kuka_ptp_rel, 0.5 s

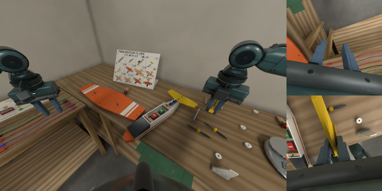R joints 115 63 -102 117 104 -95 -85, 388 -272 212, 0 -1 -100, -67 -74 1, 15. L joints 108 76 -96 112 98 -98 60, 392 366 198, 1 0 -100, -40 92 -1, 34. Torso joints 374. Base. Head 0 38. Camera 116 0 495, 79 0 -62, 0 -100 0

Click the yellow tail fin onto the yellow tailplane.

R: GRIP(14.5)
SET_base({forward 3.8, left 4.9, turn_left -1.49})
